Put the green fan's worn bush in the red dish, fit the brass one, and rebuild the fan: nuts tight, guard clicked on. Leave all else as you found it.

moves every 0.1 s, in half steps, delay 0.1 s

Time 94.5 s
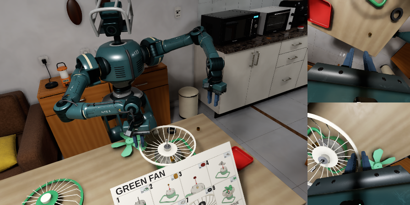C531 R469658420500600500400500500013e395609430 L563641472500600500438500578029e558571545

hold
hold
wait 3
R500472500 L500500500500546500500
R500446500 L500500500500592500500
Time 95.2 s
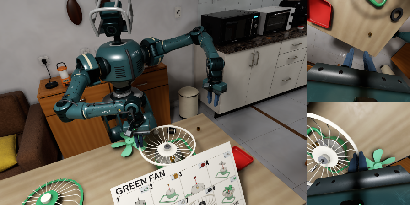C531 R469657420500600500400500500005e395608430 L563641472500600500441500581029e558572545

R502432501 L500500500500610500500
R502432501 L500500500500610500500
R500434500 L500500500500610500500
R495436496e498460496 L494502498502606501500e502510497
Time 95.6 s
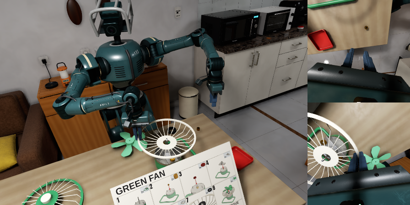C531 R469643420499600500400499500005e396603430 L563641471500600500518500598029e559575545

R474442482501498498500e474450497 L462506478502578501500
R445452467 L426512455500548500500
R425474454500496497500 L408514443500534500500
R417496450498496499500 L408514443500530500500e465500437
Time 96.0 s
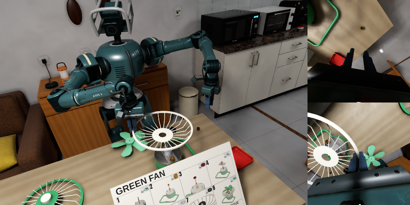C531 R463632416499600500400500499005e391596429 L555643467500600500562500578029e558576540

R417514450500496500500 L409516444500528500500
R417526450500496500500 L411516445500528500500
R420536450500496500500 L409516444499530502500
R423544452498496499500 L409516444497530500500
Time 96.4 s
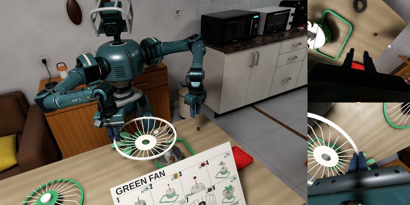C531 R445634405500600500400500496005e377597432 L535646454500600501578499562029e549578526

R429554457498496499500 L411518445498530499500
R432560460 L411518445500530500500
R440568463500498500500 L409520444499530502500e428520439
R446576468 L412522444499530502500
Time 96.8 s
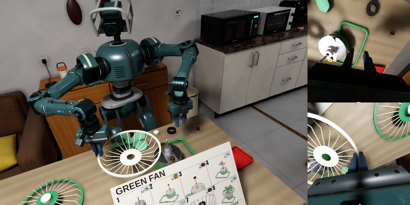C531 R430646396500600500400500493005e366601435 L516650442500600500590500543029e537582513

R457584474500498500500 L415528446500530500500
R468590480 L423534452500526500500
R477594487498498499500 L451536472498516499500
R488592493 L483532489
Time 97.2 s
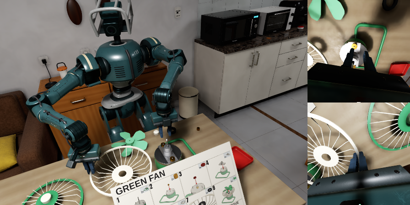C531 R420664389500600500400500491005e362606438 L497656431500600501597500522029e519589501

R495564496 L500520500
R500536500
R502520501
R502518501
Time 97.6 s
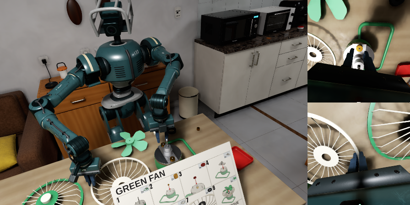C531 R418680389500600500400500491005e363611438 L495661430500600500598500520029e517592500

R500510500
hold
hold
hold
hold
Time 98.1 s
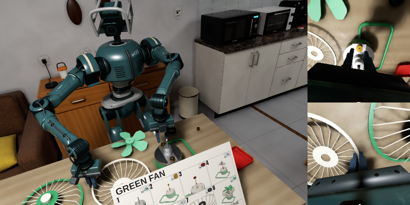C531 R418681389501600500400501491005e363612438 L495660430500600500598500520029e517592500

L502500501
hold
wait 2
R500500500500500500517 L500518503500504500500
L500536503500510500500
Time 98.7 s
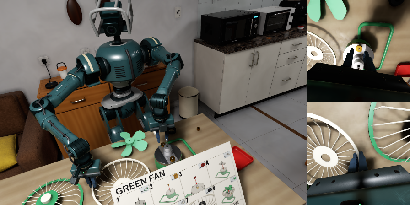C531 R418681389500600500400500491005e363612438 L495661430500600500598500520029e517592500

L500538503502510501500
L500526500500508500500
L500512500500506500500
hold
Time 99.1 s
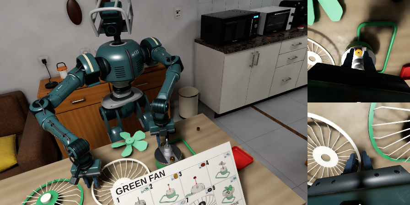C531 R418681389500600500400500491022e363612438 L496667430500600500599500514029e517596500

L500500500
L500500500500500500472
hold
hold
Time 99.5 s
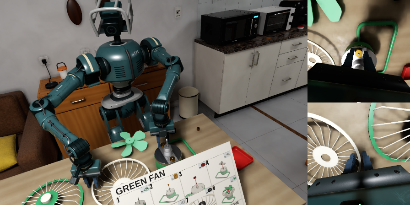C531 R418681389500600500400500491022e363612438 L496668430500600500599500512023e517596500

hold
R500498500 L500500500500492500500
R500480500 L500500500500454500500
R503458500500496500500 L500500500500412500500
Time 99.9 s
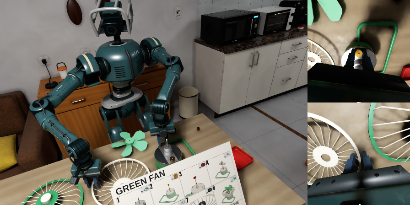C531 R418681389500600500400500491022e363612438 L496668430500600501598500519021e517596500

R520436498500484500500 L500500500500392500500
R535426497502470501503e521476486 L500500500500388500500
R548422497502464501500e532474482 L500500500498388499500e497486498
R551422497500462500500 L500500500498388499500
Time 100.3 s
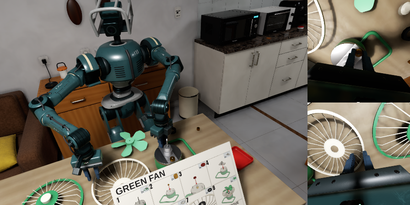C531 R425665388500600500404500472025e366606436 L495668430500600500547500588021e516595500

R554424496500462500500 L500500500500388500500
R556424496500462500503 L500500500500390500500
R558426494500462500500 L500500500500390500500
R554432496500464500500 L500500500500388500500
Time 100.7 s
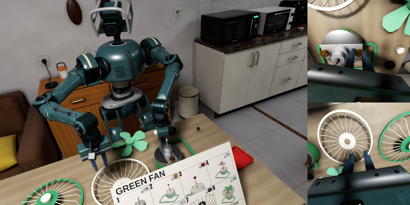C531 R435650387500600500414500449028e374603433 L495668430500600500476500597021e516593500

R532458497500478500500 L502500501500388500500
R511486499 L502500501500388500500e496488499
L500500503501388498500
L499500502501388498500e499500502
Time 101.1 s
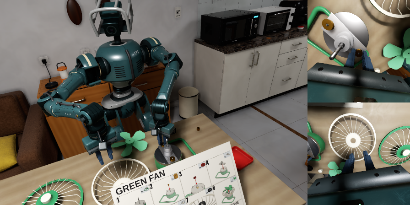C531 R441642387500600500422500438028e381600431 L496668430500600500412500547021e515592499

L499500502500388500500
R499500502 L499500502500390500500
L499500502502390501500e502504501
L499500502502388501500
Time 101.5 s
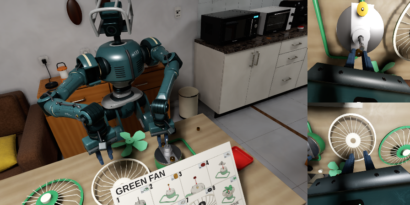C531 R441642387500600500421500438028e381600431 L496668430500600500406500467021e515591499

L499500502500388500500
L499500502500388500500
L499500502500388500500e503504500
L499500502500388500500
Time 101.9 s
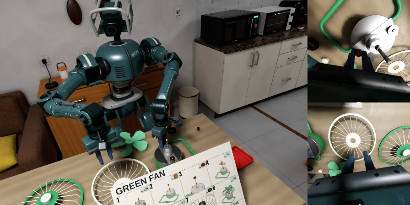C531 R441642387500600500421500438028e381600431 L496668430500600500462500408021e514591499

L499500502500388500500
L499500502500390500500e500502497
L499500502500390500500
L499500502500396500500
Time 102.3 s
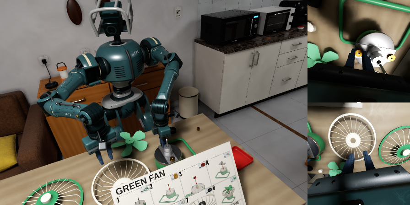C531 R441642387500600500421500438028e381600431 L496668430500600500551500414021e515591499

L499500502500434500500
L499500502500476500500
hold
hold
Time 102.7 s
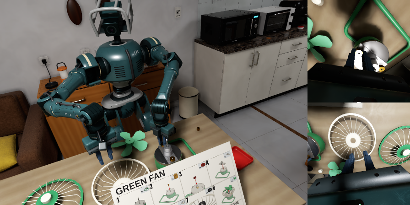C531 R441643387500600500421500438028e381600431 L496668430500600500574500433021e514591499

L499500502500544500510
L499500502502588501508
L500500500500606500500
L501500498500606500500
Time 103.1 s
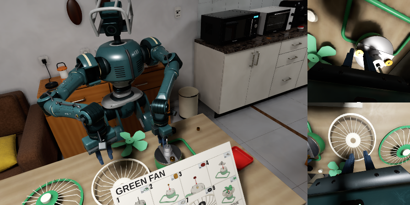C531 R441642387500600500421500438028e381600431 L495668430500600500531500405029e515592499

L501500498500606500500
L500500500500606500500
L500500500500606500500
L500500500500606500500
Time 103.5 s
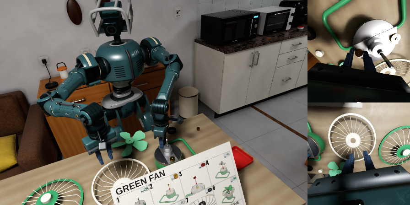C531 R441642387500600500421500438028e381600431 L495668430500600500463500407029e516593500

L500500500500606500500
L500500500499606502500
L501500498499606502500
L500500500500604500500
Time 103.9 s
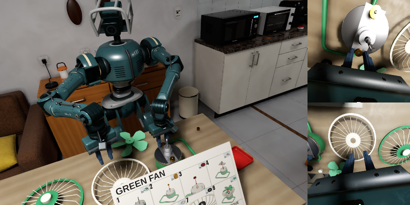C531 R441642387500600500421500438028e381600431 L496668430500600500408500461029e517595500

L500500500500604500500
L500500500500606500500
L500500500500606500500
L500500500500606500500
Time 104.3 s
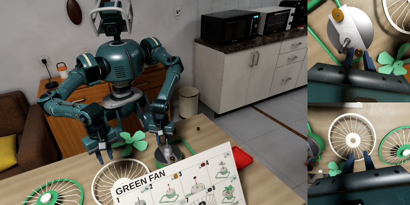C531 R441642387500600500421500438028e381600431 L496668430500600500407500538029e517596500

L500500500500606500500
L500500500500606500500
L500502500500606500500
L500502500500604500500
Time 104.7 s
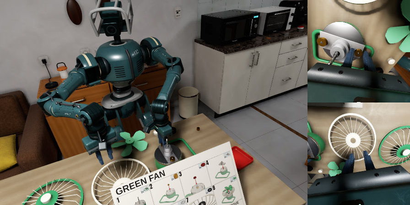C531 R441642387500600500421500438028e381600431 L496668430500600500462500592029e517598500

L500500500500604500500
L500498500500606500500
L500500500500606500500
L500500500502606501500
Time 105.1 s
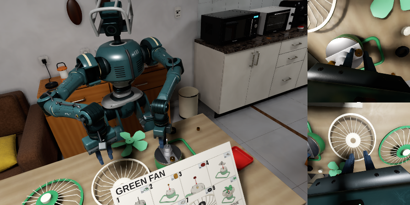C531 R441642387500600500421500438028e381600431 L496668430500600500538500592029e518599500

L500500500502606501500
L500500500500598500472
L500500500500560500500
L500500500500512500500
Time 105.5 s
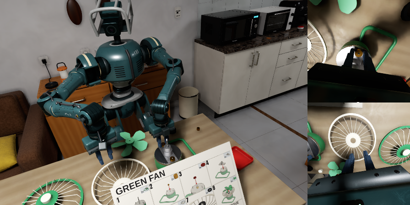C531 R441642387500600500421500438028e381600431 L496668430500600500590500543023e518600500

L500500500500458500500
L500500500500416500500
L500500500500398500500
L500500500500396500500e498490499
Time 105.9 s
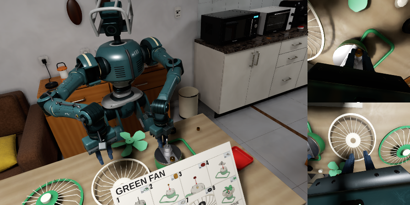C531 R441642387500600500421500438028e381600431 L496668430500600500567500574022e518600500

L500500500500396500500
L500500500500396500500
L500500500500396500500
L500500500501396498500
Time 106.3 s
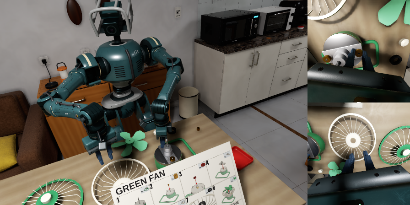C531 R441642387500600500421500438028e381600431 L496668430500600500496500600022e518598500

L500500500501396498500
L500500500500396500500
L500500500500396500500
L500500500500396500500
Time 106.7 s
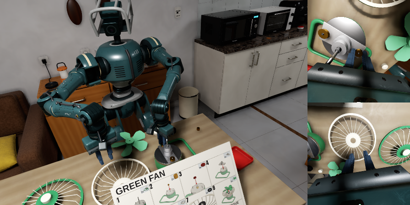C531 R441642387500600500421500438028e381600431 L496668430500600500421500561022e517597500

L500500500500396500500
L499500502500396500500
L499500502500398500500
Re500500500 L499500502500396500500e494488498
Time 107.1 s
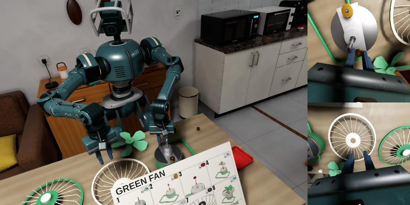C531 R441642387500600500421500438028e381600431 L496668430500600500400500498022e517597500

L499500502500396500500
L499500502500396500500
L499500502500396500500
L499500502500396500500
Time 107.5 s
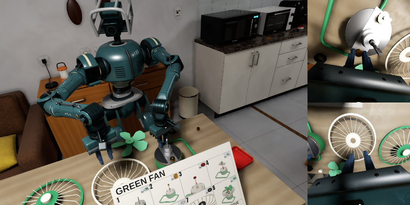C531 R441642387500600500421500438028e381600431 L496668430500600500430500428022e517595500

L499500502500396500500
L499500502502396501500
L499500502502396501500
L499500502500396500500
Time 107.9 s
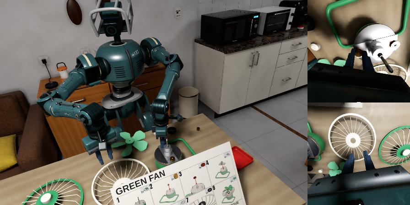C531 R441642387500600500421500438028e381600431 L496668430500600500501500400022e516593500

L499500502500396500500
L500500500500404500500
L500500500500440500500
L500500500500478500500
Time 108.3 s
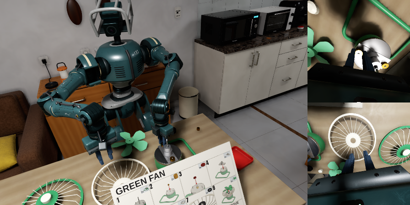C531 R441642387500600500421500438028e381600431 L496668430500600500566500425022e515592500

hold
hold
L500500500500546500510
L500500500500590500506
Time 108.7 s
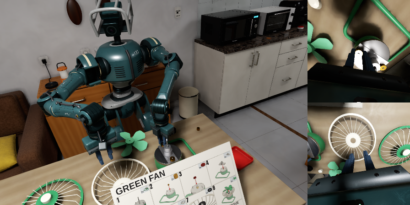C531 R441642387500600500421500438028e381600431 L496668430500600500566500425022e515592499

L500500500500608500500
L500500500500610500500
L500500500500610500500
L500500500500608500500
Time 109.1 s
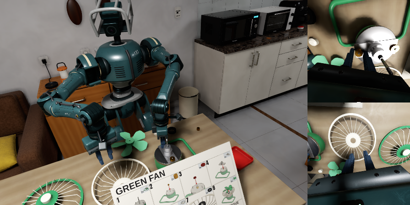C531 R441642387500600500421500438028e381600431 L495668430500600500492500400028e516594500

L500500500500608500500
L500500500500608500500
L501500498500610500500
L500500500500610500500
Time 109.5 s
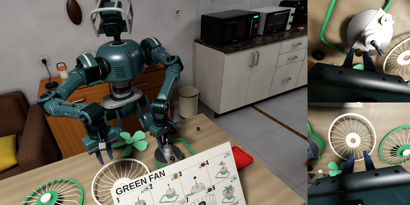C531 R441642387500600500421500438028e381600431 L495667430500600500422500437028e516595500

L500502500500610500500
L500500500499608502500
L500500500499608502500
L500500500500610500500e498498499
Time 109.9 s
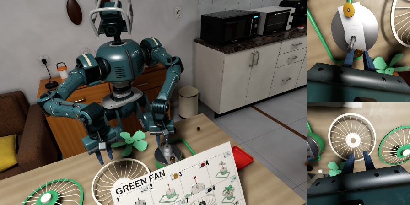C531 R441642387500600500421500438028e381600431 L496668430500600500401500513028e517597500

L500500500500610500500
L498500499500608500500
L500500500500608500500
L500500500500610500500
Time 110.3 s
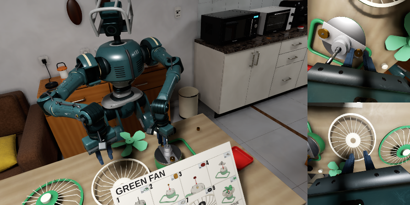C531 R441642387500600500421500438028e381600431 L495668430500600500451500587028e517597500

L502500501500610500500
L500500500500608500500
L500500500500608500500
L500500500500610500500
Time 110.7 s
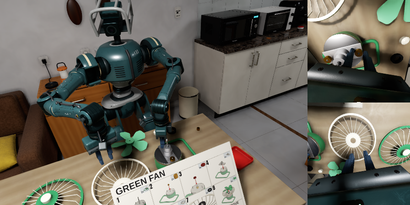C531 R441642387500600500421500438028e381600431 L496668430500600500529500596028e518598500

L500500500500610500500
L500500500502610501500
L500500500502608501500
L500500500500600500472
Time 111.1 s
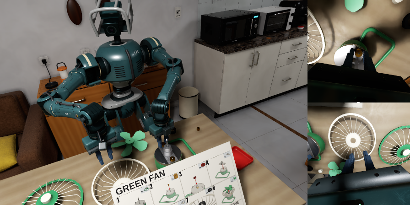C531 R441642387500600500421500438028e381600431 L496667430500600500585500553028e518599500

L500500500500562500500
L500500500500514500500
L500500500500456500500
L500500500500412500500
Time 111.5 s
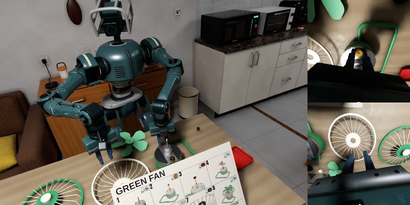C531 R441642387500600500421500438028e381600431 L496668430500600500597500524020e518600500

L500500500500394500500
L500500500500392500500
L500500500500392500500
L500500500500390500500e498488499
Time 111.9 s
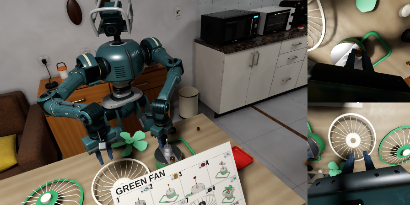C531 R441642387500600500421500438028e381600431 L496667430500600500544500590020e518599500

L500500500500390500500
L500500500501392498500
L500500500501392498500
L500500500500392500500
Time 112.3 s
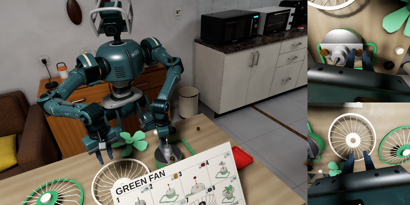C531 R441642387500600500421500438028e381600431 L496667430500600500474500597020e517598500

L500500500500390500500
L500500500500390500500
L500500500500392500500
L500500500500392500500
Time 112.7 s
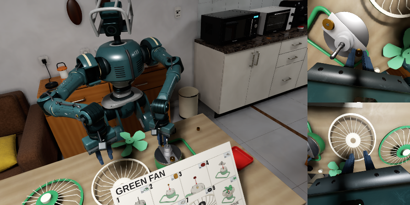C531 R441642387500600500421500438028e381600431 L496667430500600500408500538020e517597500

L500500500500390500500
L500500500500390500500
L500500500500392500500
L500500500500392500500
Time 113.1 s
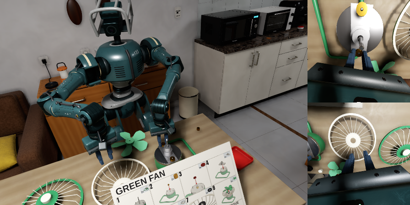C531 R441642387500600500421500438028e381600431 L496667430500600500405500468020e517596500

L500500500500390500500
L500500500500390500500
L500500500500392500500e494488498
L500500500500392500500
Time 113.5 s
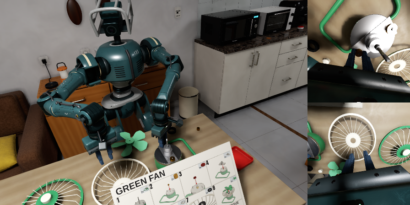C531 R441642387500600500421500438028e381600431 L496667430500600500467500406020e516594500

L500500500500392500500
L500500500500390500500
L500500500500390500500
L500500500500398500500
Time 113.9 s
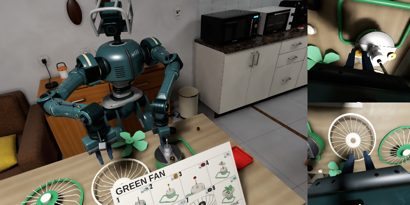C531 R441642387500600500421500438028e381600431 L496667430500600500537500407020e516593500

L500500500500436500500
hold
hold
hold
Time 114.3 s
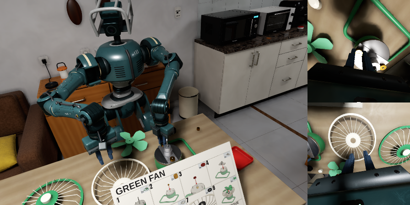C531 R441642387500600500421500438028e381600431 L496667430500600500569500428020e515592499

L500500500500546500510
L500500500500592500508
L500500500500610500500
L500500500500610500500
